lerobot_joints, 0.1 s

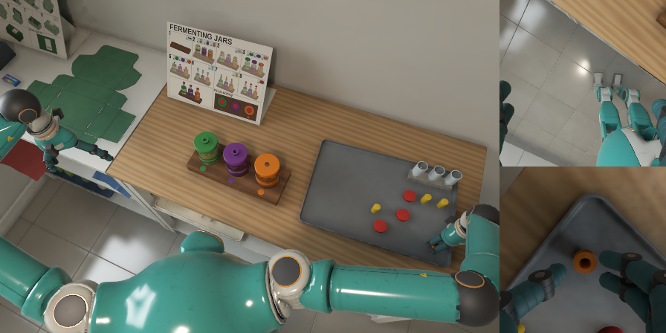R joints 86 129 -123 84 -61 57 30, 119 -725 41, -1 0 -100, -31 95 0, 30, tips 0 -24 145, 12 23 146, -12 23 146. L joints 113 80 -69 102 -63 108 -38, 397 272 340, 0 0 -100, 0 -100 0, 126, tips 0 75 145, 12 -74 147, -12 -74 147. Torso joints 481. Base. Camera -73 -181 1088, 46 1 -89, -11 -99 -7
{"right_j1.pos": 86.1, "right_j2.pos": 129.0, "right_j3.pos": -123.1, "right_j4.pos": 84.3, "right_j5.pos": -61.0, "right_j6.pos": 57.1, "right_j7.pos": 30.3, "right_grip.pos": 24, "right_thumb_x.pos": 0.0, "right_thumb_y.pos": -23.7, "right_thumb_z.pos": 145.1, "right_index_x.pos": 11.5, "right_index_y.pos": 23.1, "right_index_z.pos": 146.3, "right_middle_x.pos": -11.5, "right_middle_y.pos": 23.1, "right_middle_z.pos": 146.1, "left_j1.pos": 112.6, "left_j2.pos": 80.3, "left_j3.pos": -68.9, "left_j4.pos": 101.9, "left_j5.pos": -62.7, "left_j6.pos": 108.4, "left_j7.pos": -37.9, "left_grip.pos": 100, "left_thumb_x.pos": 0.0, "left_thumb_y.pos": 75.1, "left_thumb_z.pos": 145.5, "left_index_x.pos": 11.5, "left_index_y.pos": -74.0, "left_index_z.pos": 146.6, "left_middle_x.pos": -11.5, "left_middle_y.pos": -74.0, "left_middle_z.pos": 146.6, "t1.pos": 480.5, "forward.pos": 0.0, "left.pos": 0.0, "turn_left.pos": 0.0}

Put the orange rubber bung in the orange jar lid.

{"right_j1.pos": 86.3, "right_j2.pos": 127.4, "right_j3.pos": -126.1, "right_j4.pos": 83.9, "right_j5.pos": -59.4, "right_j6.pos": 54.2, "right_j7.pos": 29.6, "right_grip.pos": 24, "right_thumb_x.pos": 0.0, "right_thumb_y.pos": -24.7, "right_thumb_z.pos": 145.0, "right_index_x.pos": 11.5, "right_index_y.pos": 23.9, "right_index_z.pos": 146.2, "right_middle_x.pos": -11.5, "right_middle_y.pos": 23.3, "right_middle_z.pos": 147.0, "left_j1.pos": 112.6, "left_j2.pos": 80.3, "left_j3.pos": -68.9, "left_j4.pos": 101.9, "left_j5.pos": -62.7, "left_j6.pos": 108.4, "left_j7.pos": -37.9, "left_grip.pos": 100, "left_thumb_x.pos": 0.0, "left_thumb_y.pos": 75.1, "left_thumb_z.pos": 145.5, "left_index_x.pos": 11.5, "left_index_y.pos": -74.0, "left_index_z.pos": 146.6, "left_middle_x.pos": -11.5, "left_middle_y.pos": -74.0, "left_middle_z.pos": 146.6, "t1.pos": 480.5, "forward.pos": -0.1, "left.pos": 0.0, "turn_left.pos": 0.0}
